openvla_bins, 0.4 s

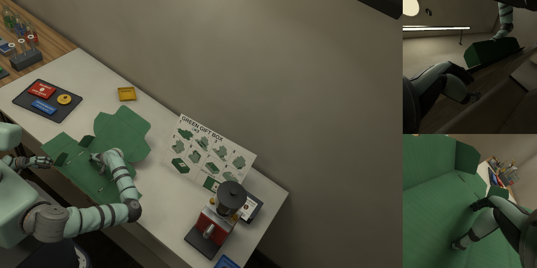R -516 160 1622, -21 59 78, -78 -59 24, 81, tips 12 -10 103, 18 90 104, 3 90 105. L -768 157 1645, 84 28 48, -54 55 64, 28, tips 13 -20 104, 18 -60 105, 3 -62 105. Base. Camera 2316, 19 -61 -77

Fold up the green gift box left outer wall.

128 128 128 128 128 128 228 128 128 128 128 128 128 128 128 128 140 112 122 128 126 126 111 128 128 128 128 128 128 128 128 128 128 128 128
